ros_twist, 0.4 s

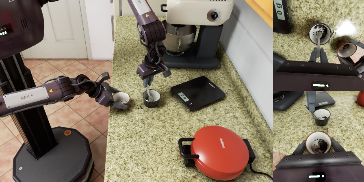R 452 226 35, 43 66 -62, 84 -54 0, 83. L 506 341 87, -17 5 -98, -28 -96 0, 11. Camera 962 -299 762, -46 57 -68, 77 64 2

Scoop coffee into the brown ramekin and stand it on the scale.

right_twist: {linear: {x: 0.000, y: -0.001, z: 0.000}, angular: {x: 0.00, y: 0.00, z: 0.00}}
right_gripper: {position: 0.070}
left_twist: {linear: {x: 0.009, y: -0.004, z: -0.031}, angular: {x: -0.13, y: -0.51, z: 0.00}}
left_gripper: {position: 0.000}
